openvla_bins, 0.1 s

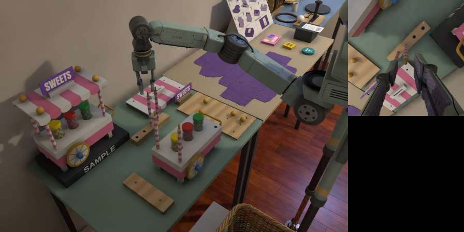R -106 -113 1192, 4 75 66, -99 9 -5, 29. Base. Camera 936, -3 -75 -66

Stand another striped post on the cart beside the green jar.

128 130 130 128 128 128 62 128 128 128
